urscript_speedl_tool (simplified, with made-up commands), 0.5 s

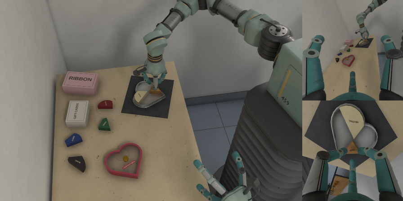R 0 1080 978, -2 100 0, -7 0 100, 30, tips 0 -23 146, 20 11 146, -20 12 146. L 158 854 446, -46 7 89, 88 -12 46, 142, tips 0 82 147, 71 -41 147, -71 -41 147. Base. Camera 1139, -1 77 63, 100 1 0

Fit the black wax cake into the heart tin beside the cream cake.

right: speedl(in_tool([0.010, -0.008, -0.075, -0.27, 0.43, -0.90]), a=5)
right: rq_move(139)
right: set_thumb([0.000, -0.028, 0.002])
right: set_index([0.023, 0.014, 0.002])
right: set_middle([-0.022, 0.014, 0.002])
left: speedl(in_tool([0.000, 0.000, 0.000, 0.00, 0.00, 0.00]), a=5)
left: rq_move(0)
left: set_thumb([0.000, 0.000, 0.000])
left: set_index([0.000, 0.000, 0.000])
left: set_middle([0.000, 0.000, 0.000])
set_base([0.000, 0.000, 0.000])
